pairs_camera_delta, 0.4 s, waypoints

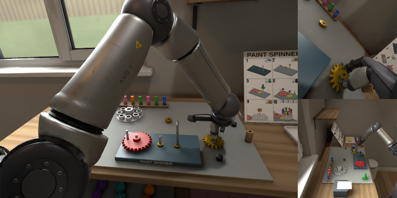R 227 133 623, 6 90 43, 33 -42 84, 19, tips 13 23 104, 20 54 105, 6 54 105, -8 34 50. Base. Camera 435, -6 -90 -43

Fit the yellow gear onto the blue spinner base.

position x=-27 y=-44 z=-9 rotation rx=+0.0 ry=-0.5 rz=-0.2 grip=-15 thumb thumb_x=+1 thumb_y=+8 thumb_z=-2 index index_x=-1 index_y=-5 index_z=-2 middle middle_x=+0 middle_y=-3 middle_z=-2 ring ring_x=+0 ring_y=+1 ring_z=-2
